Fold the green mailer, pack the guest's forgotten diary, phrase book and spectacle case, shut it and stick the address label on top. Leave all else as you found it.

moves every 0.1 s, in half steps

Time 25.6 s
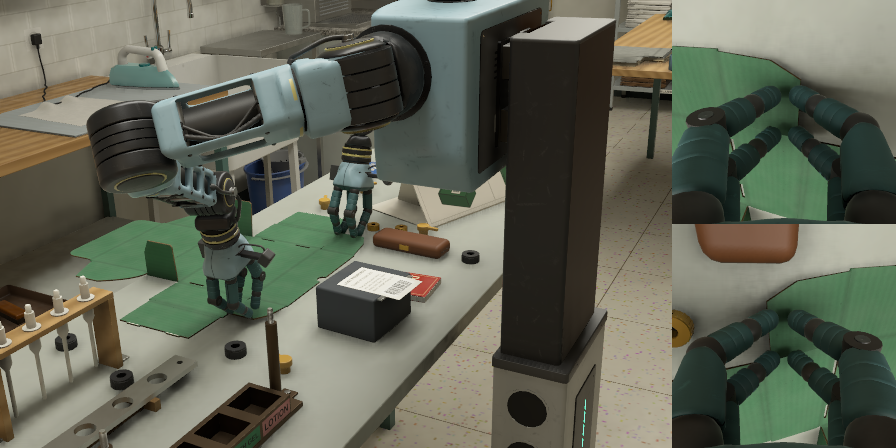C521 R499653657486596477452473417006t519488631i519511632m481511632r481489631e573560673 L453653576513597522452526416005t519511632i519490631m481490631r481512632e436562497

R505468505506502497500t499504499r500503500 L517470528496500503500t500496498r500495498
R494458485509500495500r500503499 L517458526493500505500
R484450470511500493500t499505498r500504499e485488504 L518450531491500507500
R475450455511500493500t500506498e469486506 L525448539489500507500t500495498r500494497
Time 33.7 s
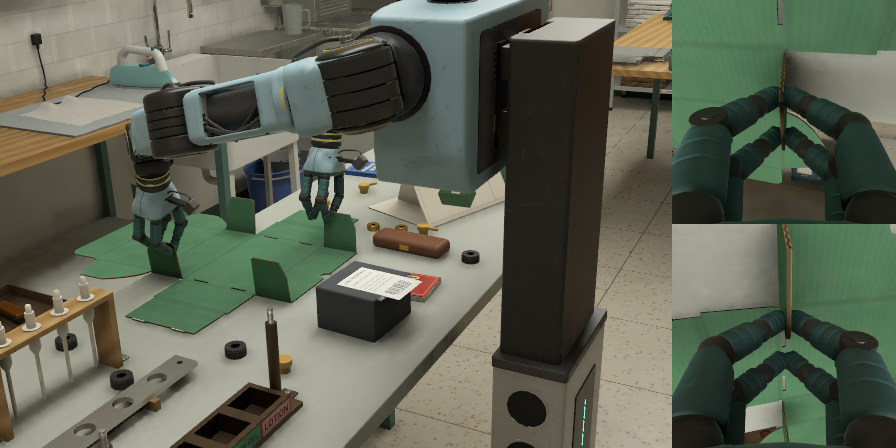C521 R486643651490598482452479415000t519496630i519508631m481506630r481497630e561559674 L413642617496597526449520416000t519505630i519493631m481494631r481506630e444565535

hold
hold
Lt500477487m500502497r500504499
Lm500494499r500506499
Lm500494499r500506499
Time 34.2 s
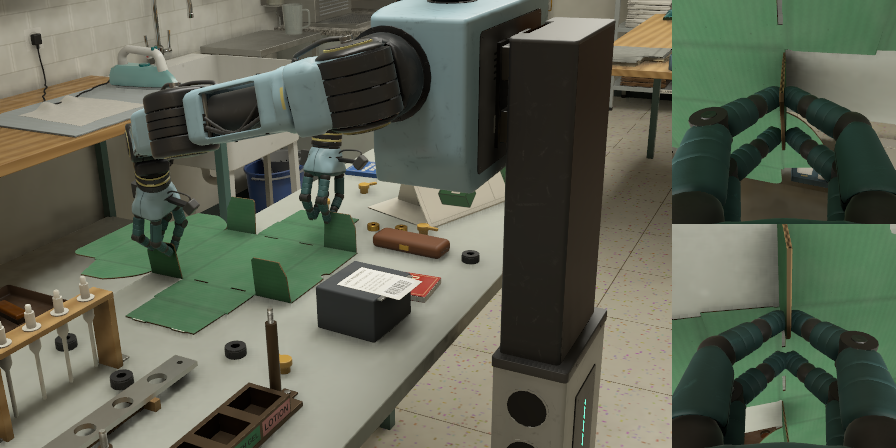C521 R486643651490598482452479415000t519496630i519508631m481506630r481497630e561559674 L413642617496597526449520416000t519505631i519493631m481491630r481509630e444565535

Lm500494499r500506499
Lm500492500r500509501
Lm500490501r500511502
Lm500489501r500512502
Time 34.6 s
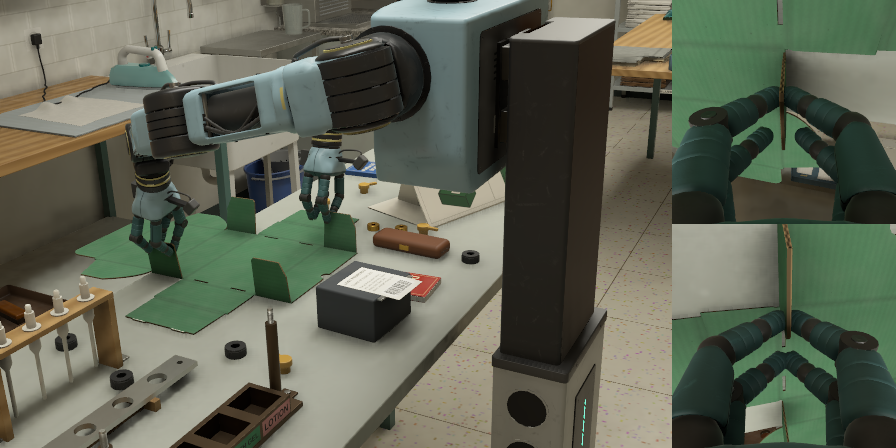C521 R486643651490598482452479415000t519496630i519508631m481506630r481497630e561559674 L413642617496597526449520416000t519505631i519493631m481482631r481519631e444565535

hold
hold
hold
hold
Rt500522487i500463472m500502499r500498498
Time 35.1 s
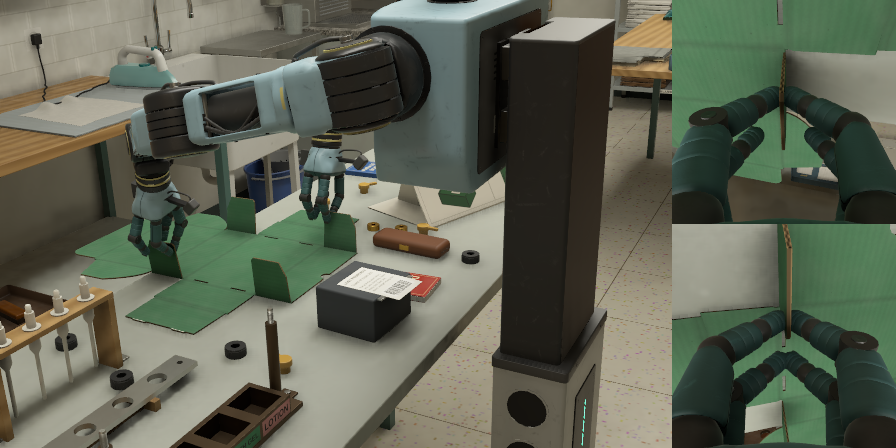C521 R486643651490598482452479415000t519496631i519508631m481506630r481496630e561559674 L413642617496597526449520416000t519505631i519493631m481476631r481525631e444565535

Rm500507500r500494499
Rm500507500r500494499
Rm500509501r500492501
Rm500509501r500490502
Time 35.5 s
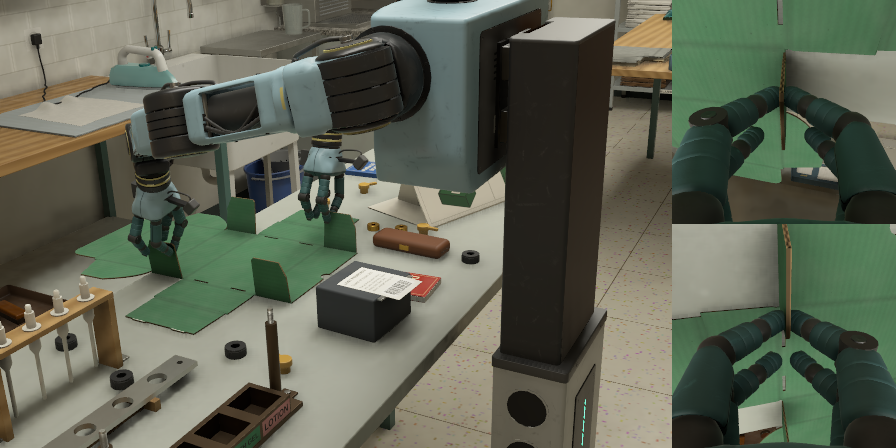C521 R486643651490598482452479415000t519496631i519508631m481514630r481489630e561559674 L413642617496597526449520416000t519505631i519493631m481476631r481525631e444565535

Rm500510501r500490502
Rm500510501r500490501
hold
hold
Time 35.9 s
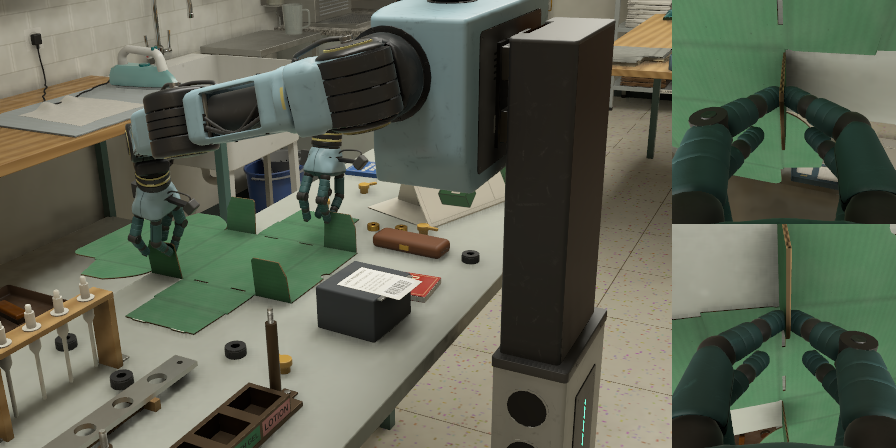C521 R486643651490598482452479415000t519496631i519508631m481524631r481479631e561559674 L413642617496597526449520416000t519505631i519493631m481476631r481525631e444565535

hold
hold
R505502507494500503500 L498502488508500497500
R508506513487500508500 L492506481515502494500
R510512513485500508500 L492512481517502492500
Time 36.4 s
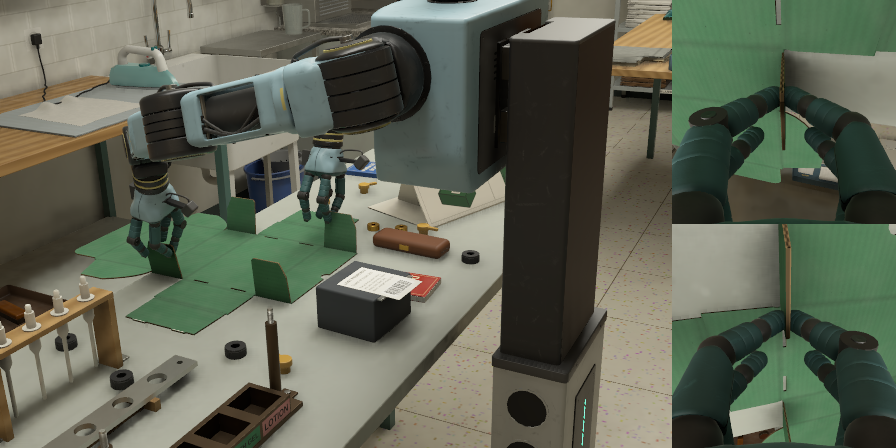C521 R486643652488597479453475415000t519496631i519508631m481525632r481478631e563559674 L413643616497596529449524417000t519505631i519493631m481475631r481525631e443566533

R507516509489500507500 L496516485513502494500
R499518506494500503500 L503518490
R492518503 L513518494
R483516504 L521514495500502498500
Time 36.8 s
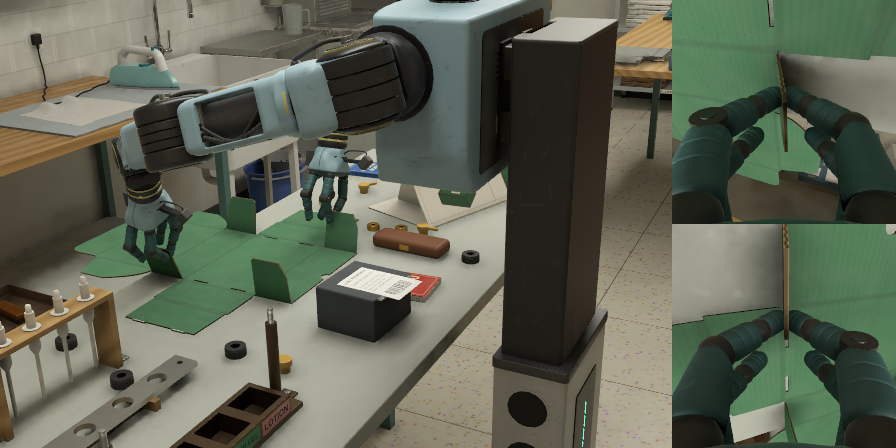C521 R487644653485595473453469417000t519496631i519507631m481525632r481478631e564560674 L412643615500594535449530419000t518505631i519493630m481475631r481525631e442567529

R477514509 L525514491
R468514512502500500500 L530516490
R464516516504500500500 L536516488494500499500
R456518515510500497500 L544520487486498498500
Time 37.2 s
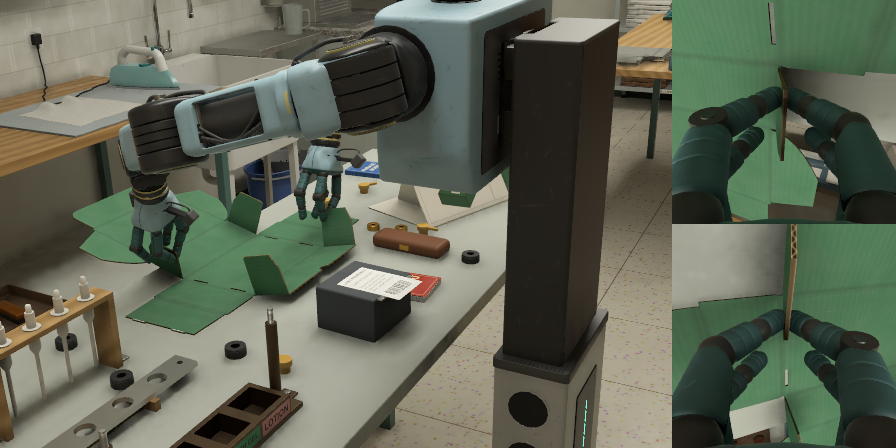C521 R483644655486595473454469417000t520496631i519508631m481525632r481478631e560561673 L416643612500594535449530419000t518505631i519493630m481475631r481525631e440567526

R452520514517500494500 L550522488478498497500
R448524510523500491500 L553526493470498496500e513490538
R449528506530502490500 L551530494464498498500
R453532502532502488500 L547534498462498499500
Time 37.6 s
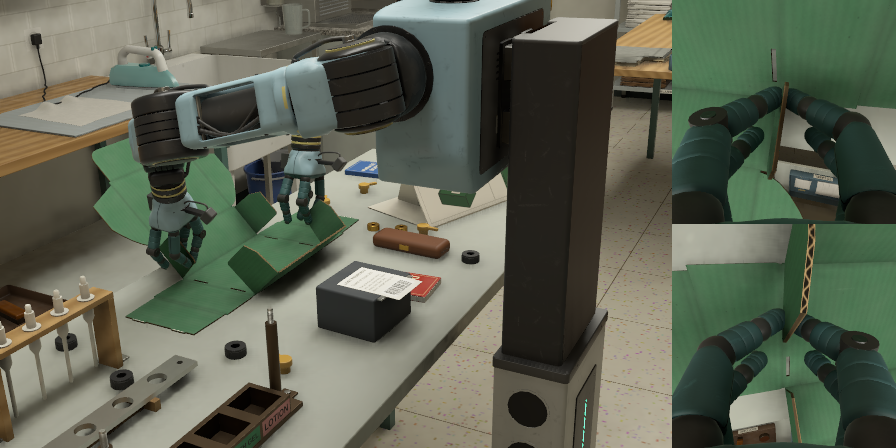C521 R475646658493598483452481414000t520496631i519508631m481525632r481478631e549562672 L424646611501598521450518415000t517505631i519493630m481475631r481526631e441565530

R458534499530500490500 L545540498464498501500
R466538500523500491500 L539544497472498501500
R474542501517500496500 L531546496482498500500
R484532502 L519534494490500499500
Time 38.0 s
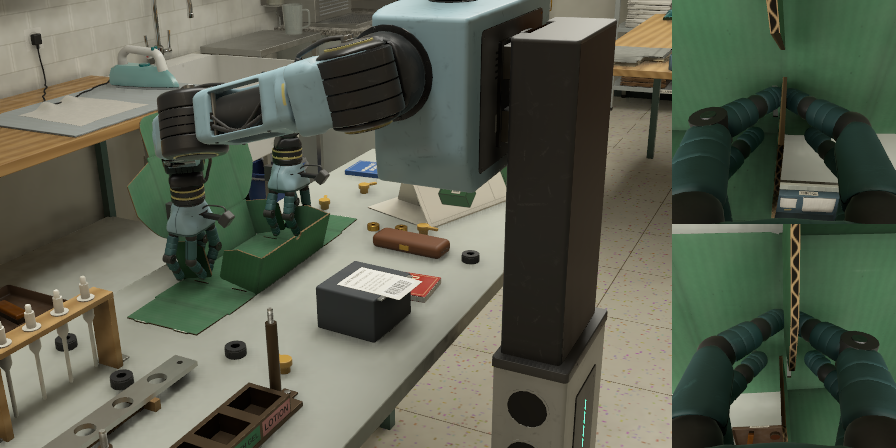C521 R469652658500600496452496412000t520496631i519508631m481525632r481478631e538565668 L430652610500600504451503413000t517505631i519493630m481475631r481526631e447567540

hold
hold
hold
R498504498m500492500r500508500
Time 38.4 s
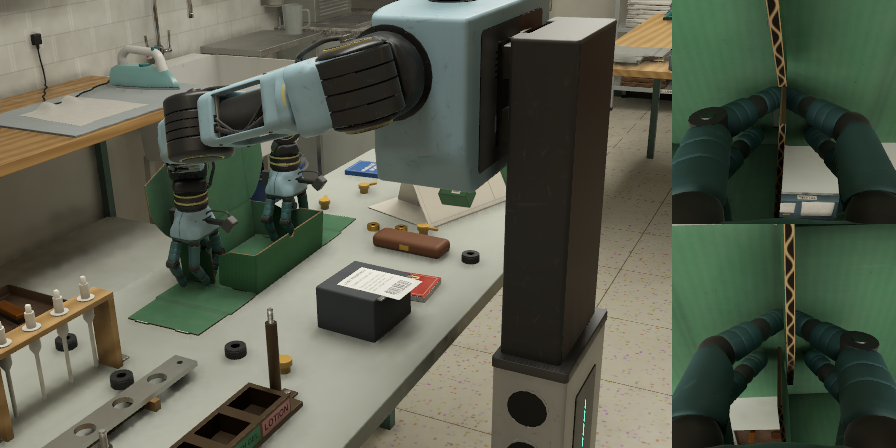C521 R468654659499600497452497412000t520496631i519508631m481525632r481478631e537565667 L430655610500600502451502413000t517505631i519493630m481475631r481526631e448568541

Rm500486496r500514496
Rm500485496r500514496
Rm500486495r500514495
Rm500486494r500514494
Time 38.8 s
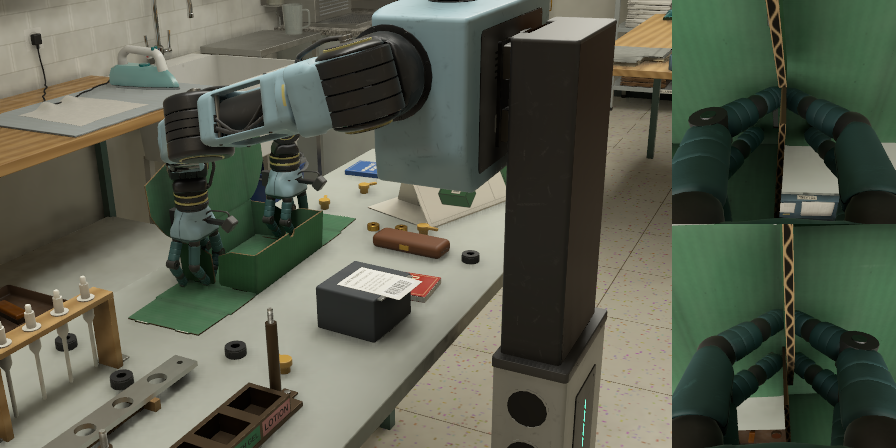C521 R468654659499600498452497412000t520496631i519508631m481510628r481493627e537566667 L430655610500600502451502413000t517505631i519493630m481475631r481526631e448568541

Rm500487494r500513493
Rm500487493r500513493
Rr500513493
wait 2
Rt499508496i500487494m500495499r500504499 Lt501488494i500519489m500499500r500501500
Rt499517490i500474484m500482491r500517491 Lt499500500i500499500m500499500r500499500
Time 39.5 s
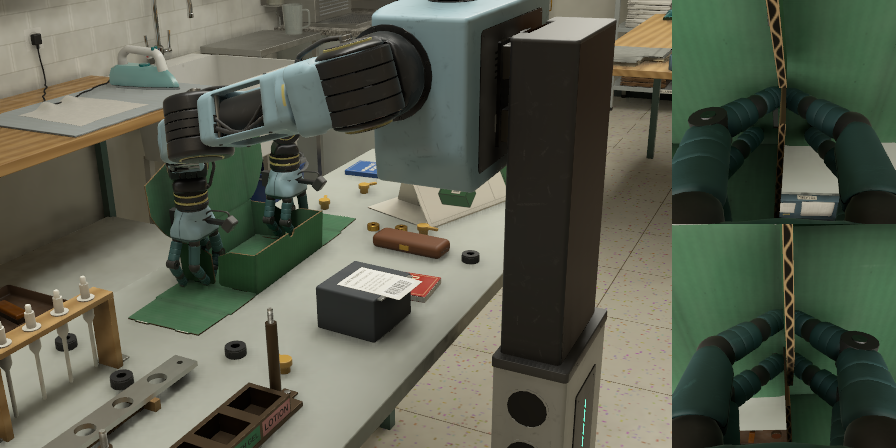C521 R468654659499600498452497412000t519495631i519508631m481509628r481494627e537566667 L430655610500600502451502413000t517505631i519492630m481475631r481526631e448568541

Rt499524484i500465474m500472483r500527483 Lt500502500i500498500m500498500r500502500
Rm500472482r500527482 Lt500504500i500496500m500496500r500505500
Ri500464473 Lt501513500i500490500m500494500r500507500
R500504500502500500500i500464474 L502500498t501516499i500488500m500498500r500502500
